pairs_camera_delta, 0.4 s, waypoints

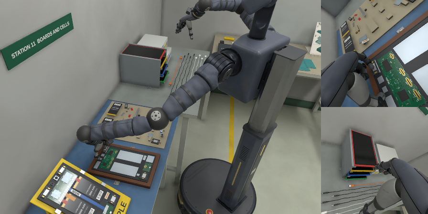R 141 -431 1437, -5 79 61, -67 -48 57, 96, tips 15 -12 123, 21 106 124, 4 106 125, -13 107 122, -28 104 102. L -291 225 1202, -9 84 54, -24 51 -83, 41, tips 15 -7 120, 16 -82 118, 6 -43 74, -10 -40 66, -22 -39 59. Base. Camera 957, 5 -79 -61

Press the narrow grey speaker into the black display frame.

R: position x=-8 y=+3 z=-1 rotation rx=+0.1 ry=+0.3 rz=-0.4 | L: position x=-1 y=+26 z=+15 rotation rx=-3.6 ry=+0.0 rz=-0.6 grip=+9 thumb thumb_x=+0 thumb_y=+0 thumb_z=+0 index index_x=-1 index_y=-17 index_z=+3 middle middle_x=+0 middle_y=+0 middle_z=+0 ring ring_x=+0 ring_y=+1 ring_z=-1 little little_x=+0 little_y=+0 little_z=+0 | base forward=+0 left=+0 turn_left=-0.1
